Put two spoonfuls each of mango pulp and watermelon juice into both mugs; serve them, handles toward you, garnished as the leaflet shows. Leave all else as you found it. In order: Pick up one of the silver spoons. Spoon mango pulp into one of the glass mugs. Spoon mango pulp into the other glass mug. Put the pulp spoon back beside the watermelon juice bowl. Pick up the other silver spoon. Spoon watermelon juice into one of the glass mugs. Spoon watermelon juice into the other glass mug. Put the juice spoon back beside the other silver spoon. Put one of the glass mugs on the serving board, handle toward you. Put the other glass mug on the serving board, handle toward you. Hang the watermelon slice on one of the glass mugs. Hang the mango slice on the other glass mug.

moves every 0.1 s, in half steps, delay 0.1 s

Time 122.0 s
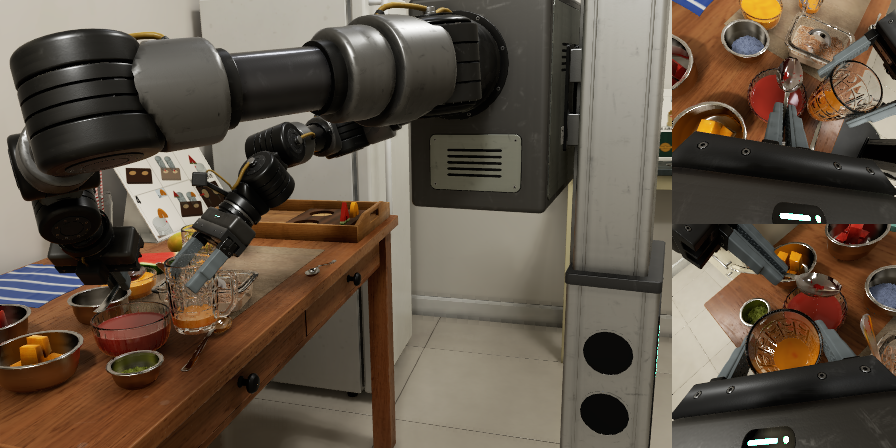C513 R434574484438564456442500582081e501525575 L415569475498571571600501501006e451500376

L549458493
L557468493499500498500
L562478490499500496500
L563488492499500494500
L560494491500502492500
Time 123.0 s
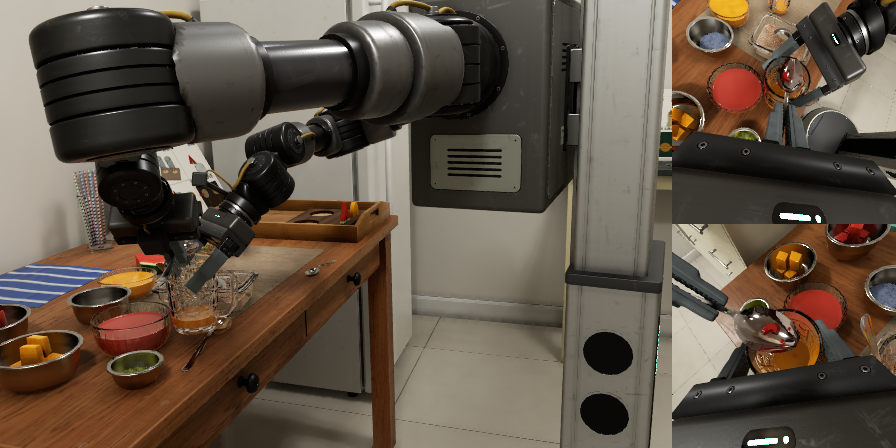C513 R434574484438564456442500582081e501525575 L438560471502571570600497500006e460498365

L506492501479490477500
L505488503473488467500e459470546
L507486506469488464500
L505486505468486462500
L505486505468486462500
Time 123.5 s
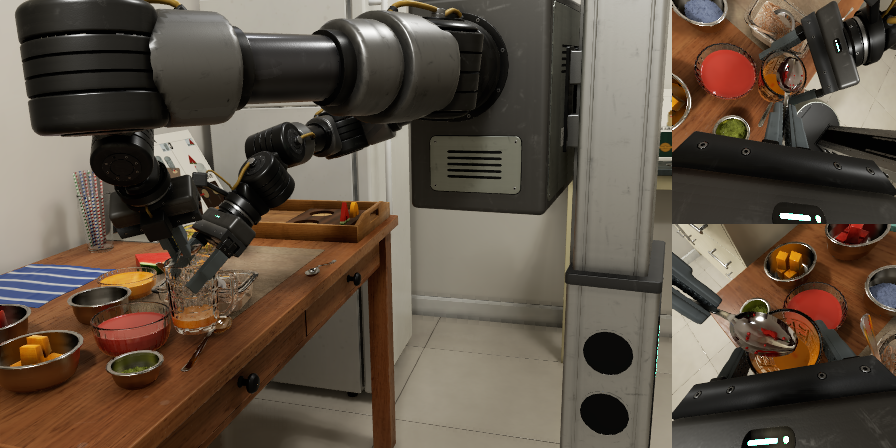C513 R434574484438564456442500582081e500526575 L439558471511580559597479509006e453493373

L504486507468486462500
L503486507468488462500
L502486509468488462500
L500488510468488462500
L500490510471488467500
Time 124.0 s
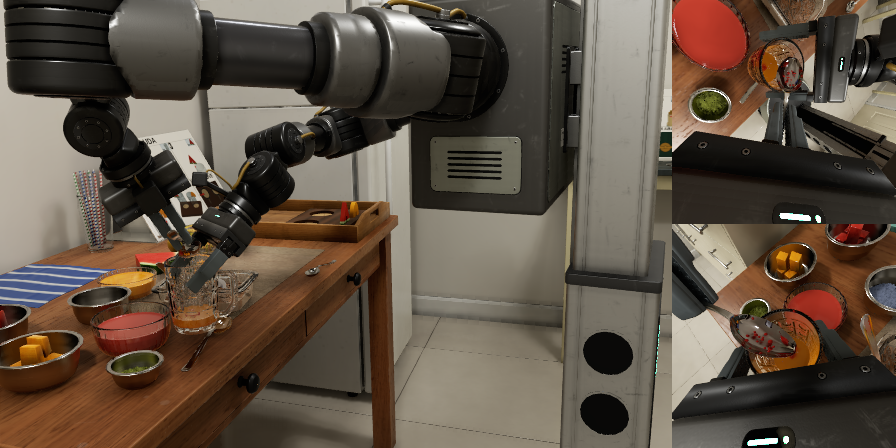C513 R434574484438564456442500582081e500525575 L440555473534586538584454529006e443487390

L500490510474488469500e477474564
L501494506484492482500
L500496502494498492500
hold
hold
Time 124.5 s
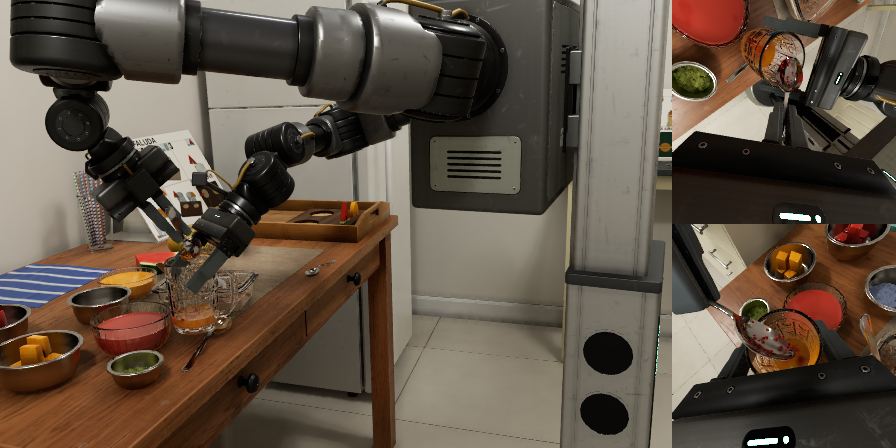C513 R434574484438564456442500582081e500525575 L440553475549583526570444545006e438482403

hold
hold
hold
L502498500
hold
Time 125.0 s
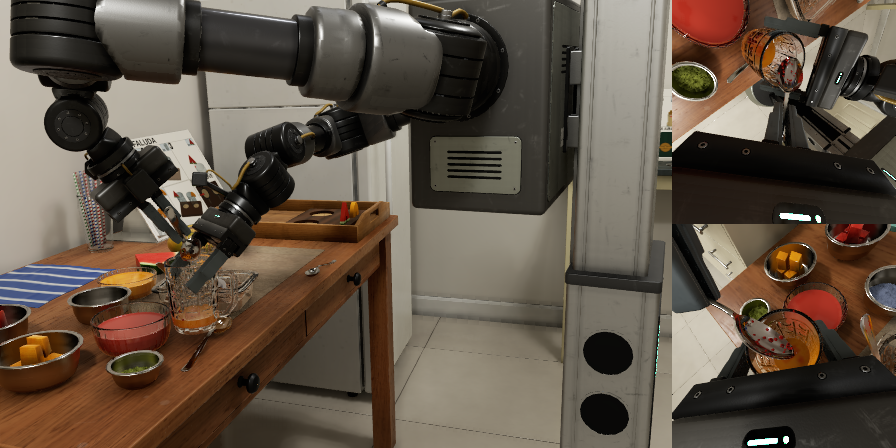C513 R434574484438564456442500582081e500525575 L440553475549583526570444544006e438483403

hold
hold
hold
hold
hold
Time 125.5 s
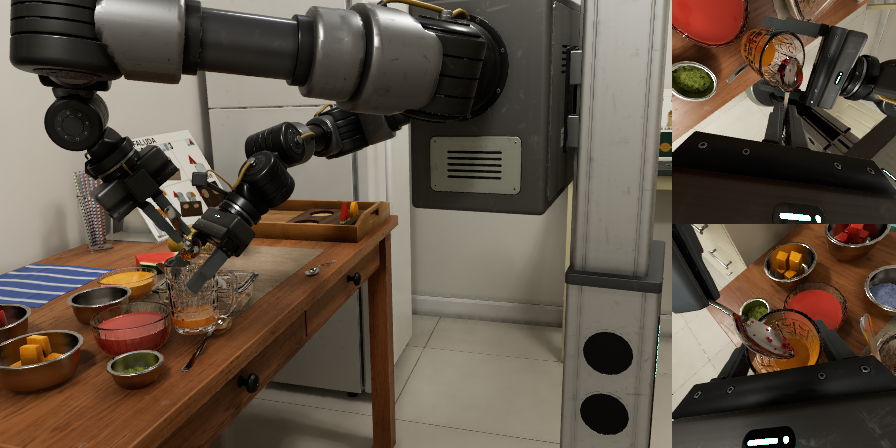C513 R434574484438564456442500582081e500525575 L440553475549583526570444544006e438482403

hold
hold
hold
hold
hold
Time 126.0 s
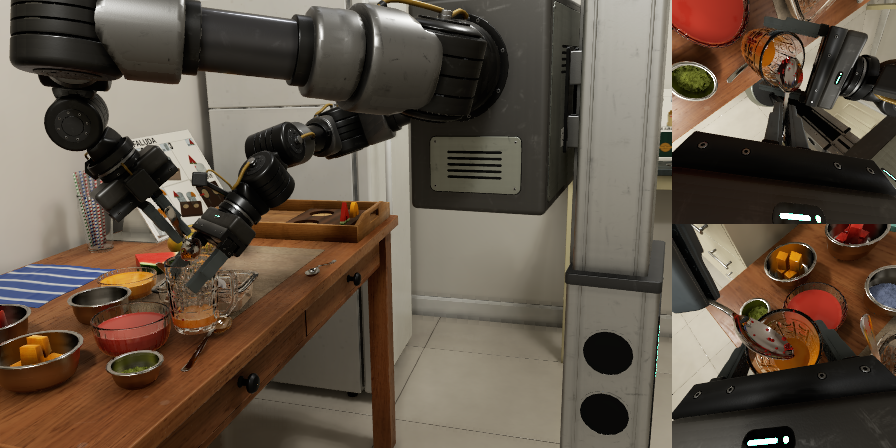C513 R434574484438564456442500582081e500525575 L440553475549583526570444544006e438482403

hold
hold
hold
hold
hold
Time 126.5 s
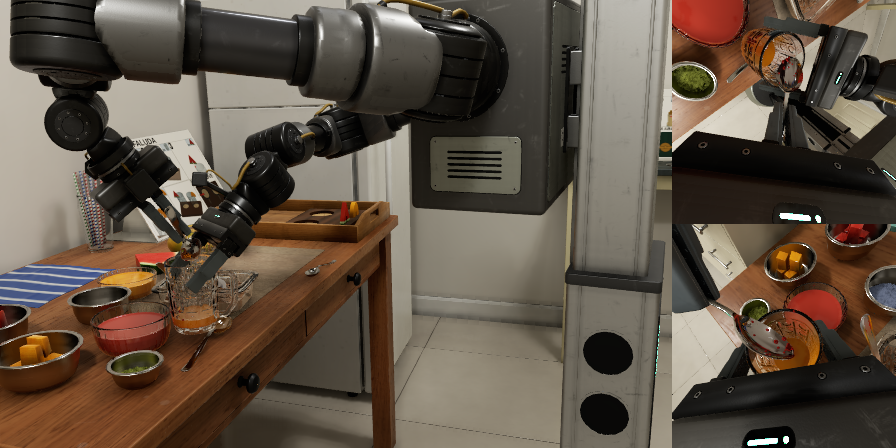C513 R434574484438564456442500582081e500525575 L440553475549583526570444544006e438482403

hold
hold
hold
hold
hold
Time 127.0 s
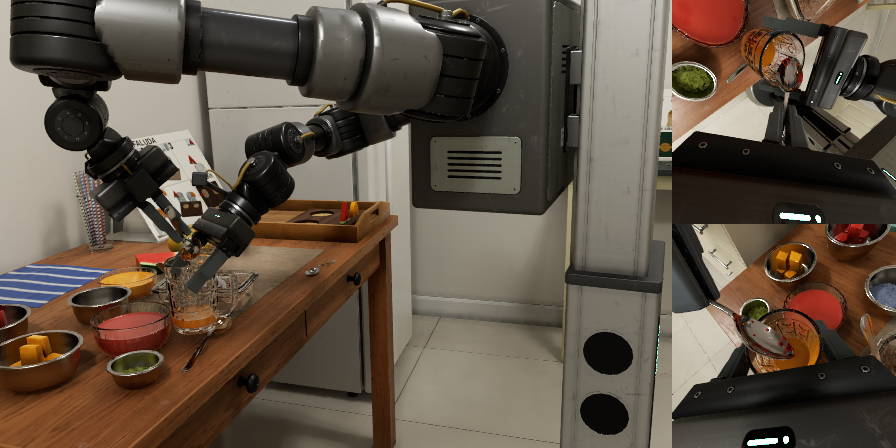C513 R434574484438564456442500582081e500525575 L440553475549583526570444544006e438482403

hold
hold
hold
hold
hold
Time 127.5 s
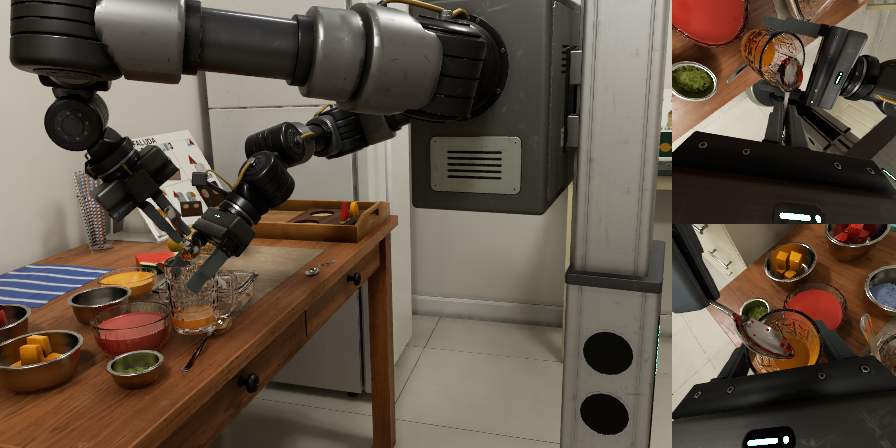C513 R434574484438564456442500582081e500525575 L440553475549583526570444544006e438482403

hold
hold
hold
hold
hold
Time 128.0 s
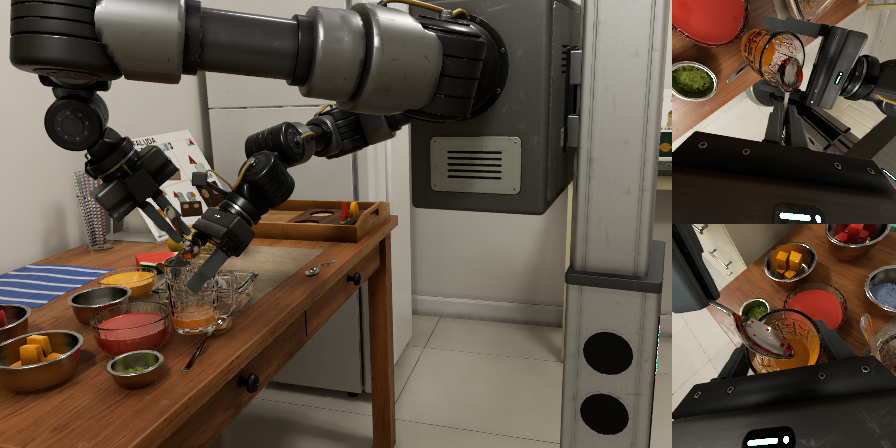C513 R434574484438564456442500582081e500525575 L440553475549583526570444544006e438482403

hold
hold
hold
hold
hold
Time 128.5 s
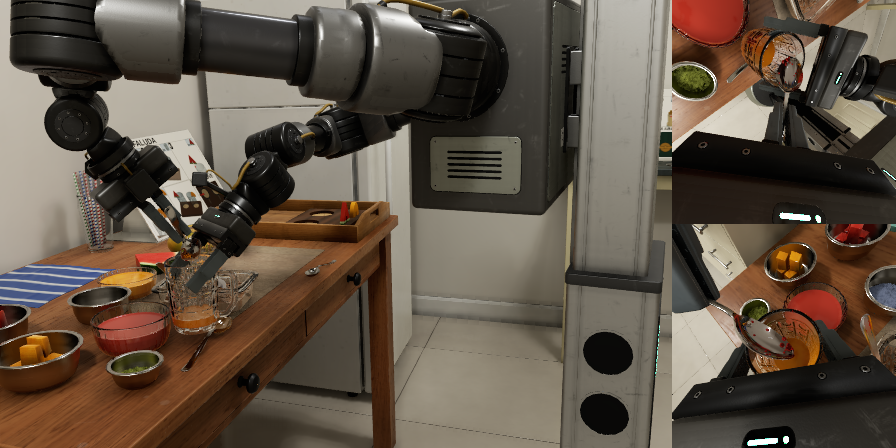C513 R434574484438564456442500582081e500525575 L440553475549583526570444544006e438482403

hold
hold
hold
hold
hold
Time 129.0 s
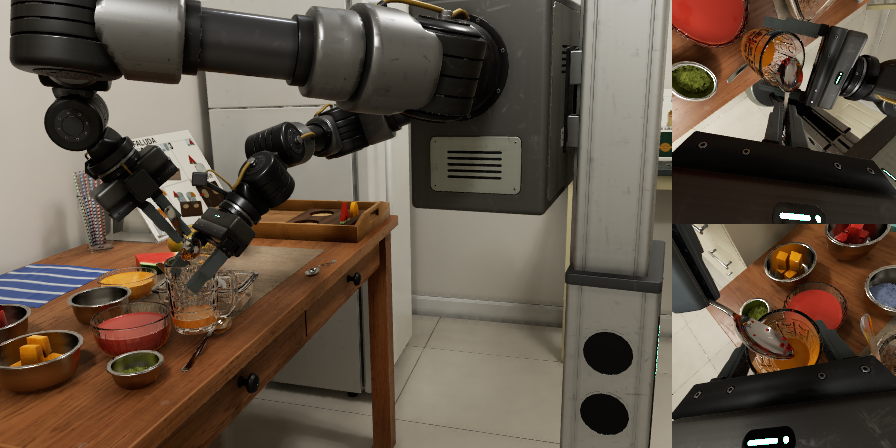C513 R434574484438564456442500582081e500525575 L440553475549583526570444544006e438482403

hold
hold
hold
hold
hold
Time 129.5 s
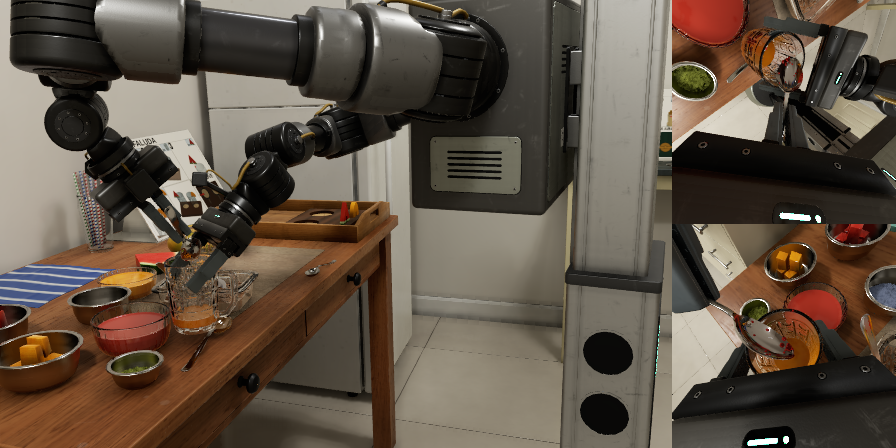C513 R434574484438564456442500582081e500525575 L440553475549583526570444544006e438482403

hold
hold
hold
hold
hold
